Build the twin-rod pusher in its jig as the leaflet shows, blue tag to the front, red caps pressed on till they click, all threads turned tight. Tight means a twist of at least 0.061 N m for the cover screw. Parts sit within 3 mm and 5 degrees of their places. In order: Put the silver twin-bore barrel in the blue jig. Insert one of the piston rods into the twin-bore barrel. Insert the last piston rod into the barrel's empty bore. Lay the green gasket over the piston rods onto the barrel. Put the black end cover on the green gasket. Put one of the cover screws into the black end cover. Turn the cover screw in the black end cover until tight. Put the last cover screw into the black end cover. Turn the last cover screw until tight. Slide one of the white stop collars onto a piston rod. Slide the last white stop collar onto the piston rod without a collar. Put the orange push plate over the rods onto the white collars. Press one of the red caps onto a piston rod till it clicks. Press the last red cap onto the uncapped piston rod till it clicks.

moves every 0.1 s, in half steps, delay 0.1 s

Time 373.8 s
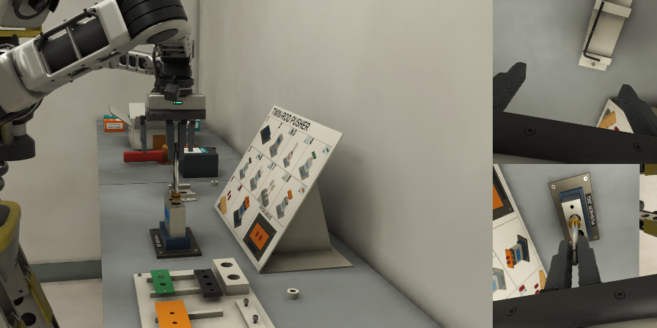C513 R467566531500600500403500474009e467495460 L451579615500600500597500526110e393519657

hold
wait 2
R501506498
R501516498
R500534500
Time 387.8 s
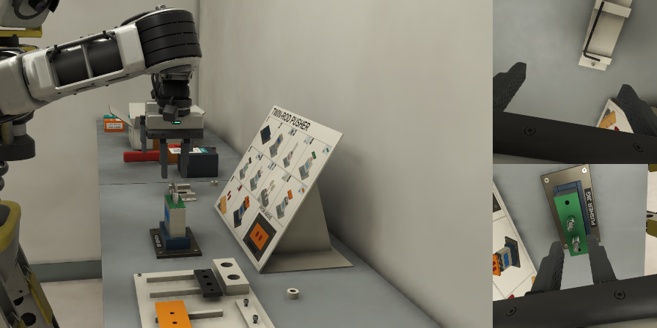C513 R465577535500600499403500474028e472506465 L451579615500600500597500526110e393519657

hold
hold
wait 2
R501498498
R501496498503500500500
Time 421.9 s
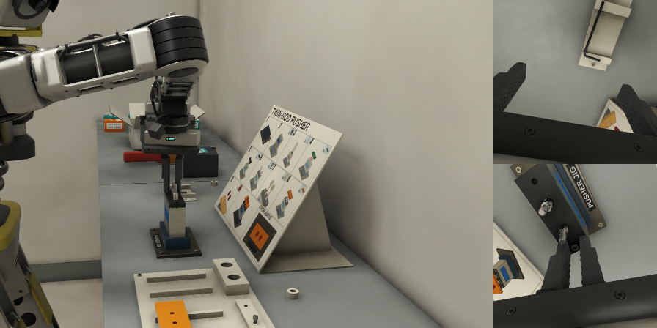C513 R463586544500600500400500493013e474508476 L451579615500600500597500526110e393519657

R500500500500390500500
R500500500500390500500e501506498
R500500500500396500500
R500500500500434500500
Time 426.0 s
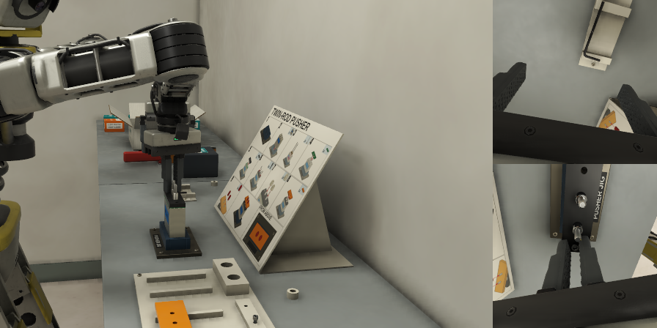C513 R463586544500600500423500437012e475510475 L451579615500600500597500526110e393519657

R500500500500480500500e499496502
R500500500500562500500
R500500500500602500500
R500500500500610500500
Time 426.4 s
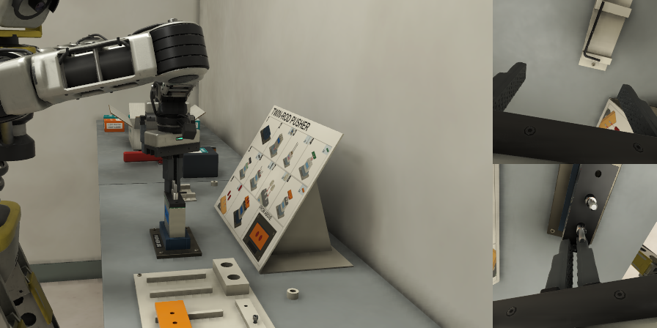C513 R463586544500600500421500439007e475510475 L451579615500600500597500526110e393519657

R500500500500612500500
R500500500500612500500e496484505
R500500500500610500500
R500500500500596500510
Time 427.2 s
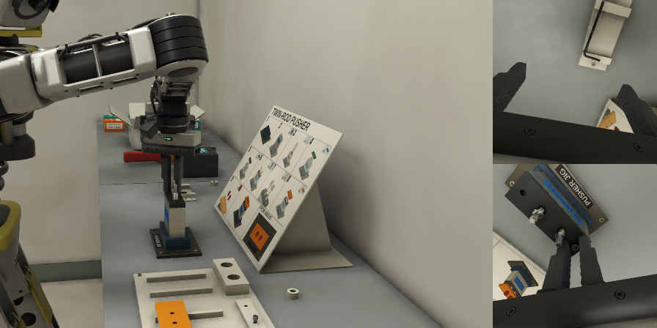C513 R463586544500600500401500513012e474508476 L451579615500600500597500526110e393519657

R500500500500390500500
R500500500500388500500
R500500500500388500500
R500500500500404500488e501504498
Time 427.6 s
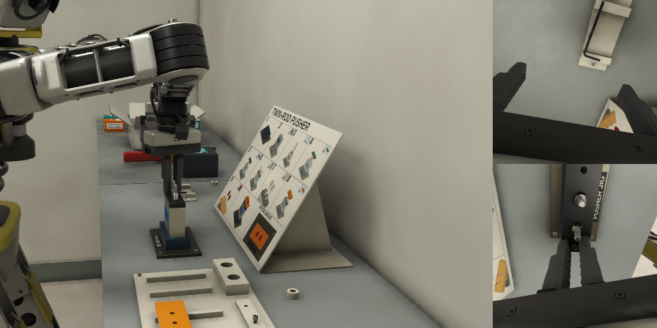C513 R463586544500600500423500436012e475511475 L451579615500600500597500526110e393519657

R500500500500480500500
R500500500500562500500
R500500500500604500500
R500500500500612500500
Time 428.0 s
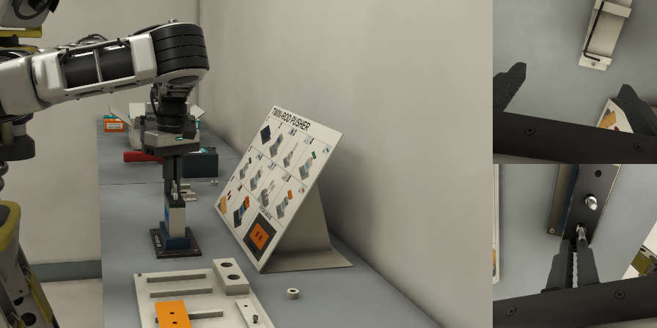C513 R463586544500600500421500439007e475511475 L451579615500600500597500526110e393519657

R500500500500610500500e496484505
R500500500500610500500
R500500500500612500500
R500500500500596500510
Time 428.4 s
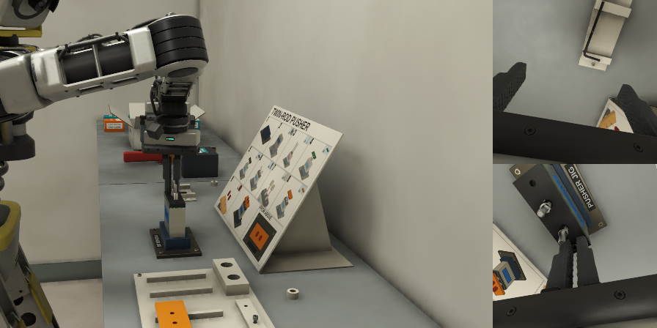C513 R463586544500600500401500516007e474508476 L451579615500600500597500526110e393519657

R500500500500520500506
R500500500500438500500
R500500500500396500500e501506498
R500500500500388500500
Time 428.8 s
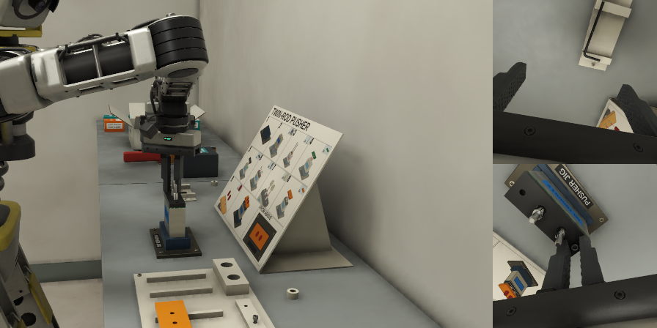C513 R463586544500600500401500513013e474508476 L451579615500600500597500526110e393519657

R500500500500390500500
R500500500500390500500
R500500500500390500500
R500500500500404500487e501504498
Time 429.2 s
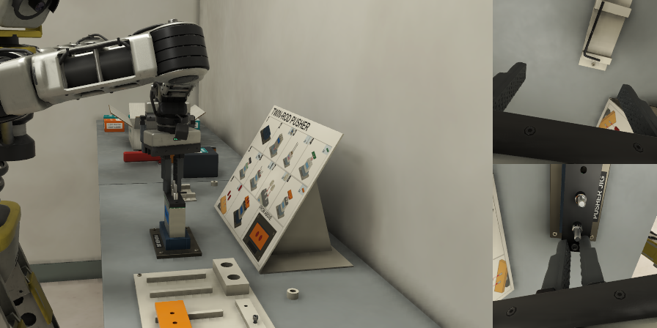C513 R463586544500600500423500437013e475511475 L451579615500600500597500526110e393519657

R500500500500480500500
R500500500500562500500
R500500500500602500500
R500500500500610500500
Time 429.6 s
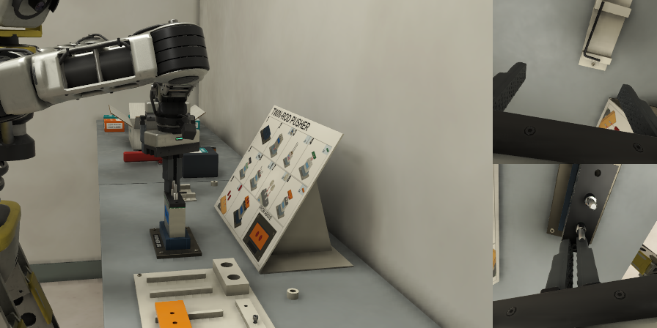C513 R463586544500600500421500439007e475511475 L451579615500600500597500526110e393519657

R500500500500612500500e496484505
R500500500500612500500
R500500500500610500500
R500500500500596500510
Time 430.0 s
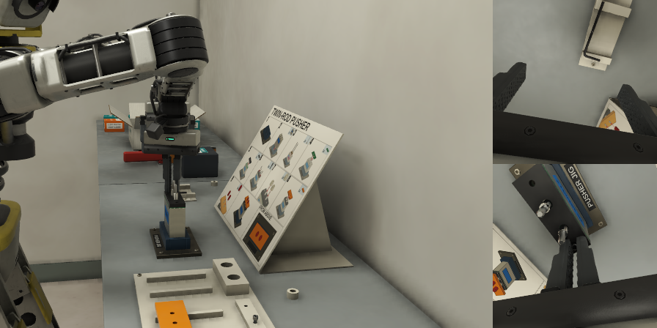C513 R463586544500600500401500517007e474508476 L451579615500600500597500526110e393519657

R500500500500520500506
R500500500500438500500
R500500500500396500500e501508498
R500500500500390500500
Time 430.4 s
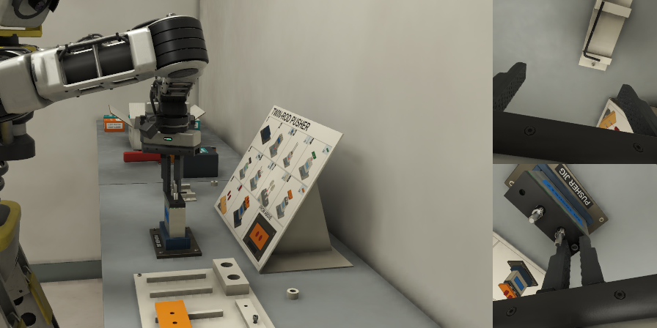C513 R463586544500600500401500513013e474508476 L451579615500600500597500526110e393519657

R500500500500390500500
R501500498500388500500
R500500500500388500500e502508497
R500500500498396499500
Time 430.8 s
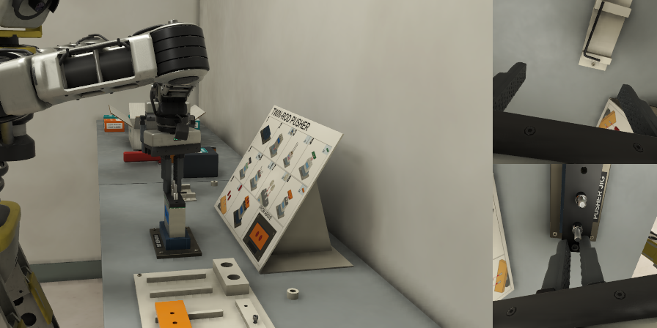C513 R463586544500600500423500436013e475511475 L451579615500600500597500526110e393519657

R500500500498436499500
R500500500500476500500
hold
hold
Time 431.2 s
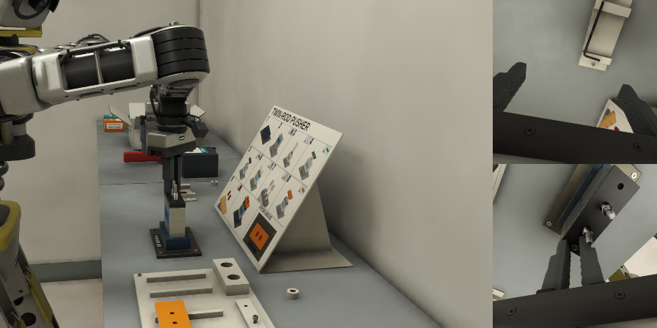C513 R463586544500600500453500411013e475512475 L451579615500600500597500526110e393519657

R500500500500546500487
R500500500500592500500
R500500500500610500500e496486505
R500500500500610500500
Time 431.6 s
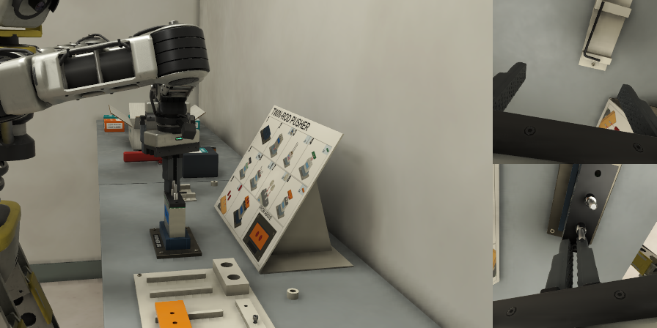C513 R463586544500600500421500439007e475511475 L451579615500600500597500526110e393519657

R500500500500612500500
R500500500500612500500
R500500500500610500500e496484505
R500500500501596498510
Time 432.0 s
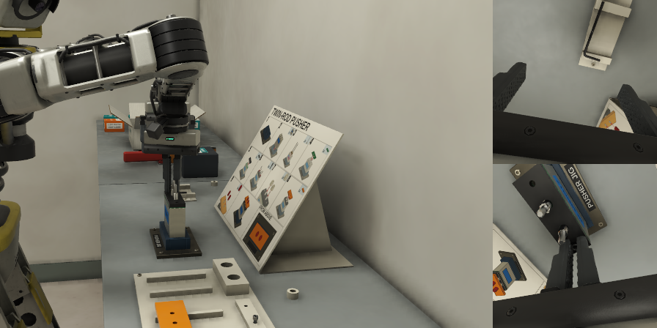C513 R463586544500600500401500517007e474509476 L451579615500600500597500526110e393519657

R500500500501520498505
R500500500500438500500
R500500500499396502500
R502500501500388500500
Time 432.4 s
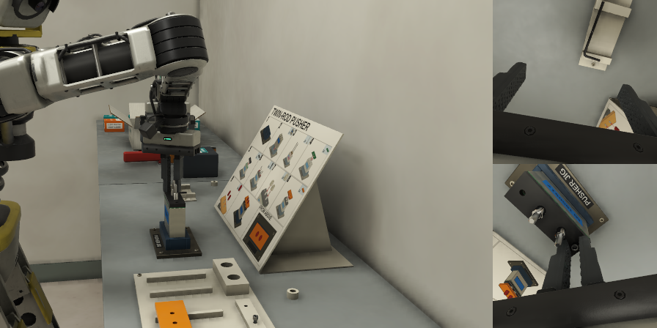C513 R463586544500600500401500513012e474508476 L451579615500600500597500526110e393519657

R500500500500390500500e502508497
R500500500500390500500
R500500500500390500500
R500500500500404500488
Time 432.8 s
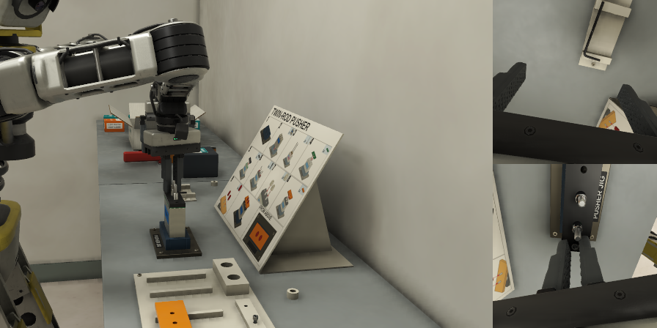C513 R463586544500600500423500437012e475510475 L451579615500600500597500526110e393519657

R500500500500480500500
R500500500500562500500e498490503
R500500500500602500500
R500500500500610500500
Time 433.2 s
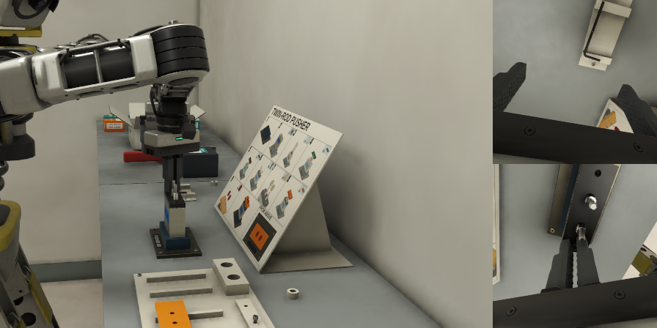C513 R463586544500600500421500439007e475511475 L451579615500600500597500526110e393519657

R500500500500612500500e496486505
R500500500500612500500
R500500500500610500500
R500500500500596500510
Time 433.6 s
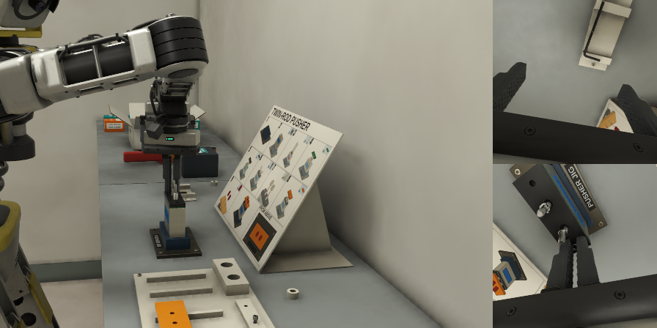C513 R463586544500600500401500517007e474508476 L451579615500600500597500526110e393519657

R500500500500520500506e499494502
R500500500500438500500
R500500500500396500500
R500500500500388500500
